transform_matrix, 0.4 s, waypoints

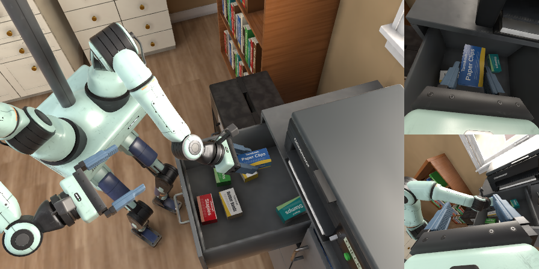R 319 -169 1078, 34 94 -8, 87 -34 -36, 94. L 473 109 821, 53 52 -67, 70 -72 0, 53. Camera 695 -350 1682, -37 45 -81, 85 52 -11
right matrix: 0.361 0.869 0.338 0.319 -0.053 -0.343 0.938 -0.169 0.931 -0.357 -0.078 1.078; gripper: 0.094
left matrix: 0.482 0.697 0.531 0.473 0.464 -0.717 0.520 0.109 0.743 -0.004 -0.669 0.821; gripper: 0.053

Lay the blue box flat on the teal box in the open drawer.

left matrix: 0.480 0.692 0.539 0.588 0.460 -0.722 0.517 0.078 0.747 0.000 -0.665 0.742; gripper: 0.051
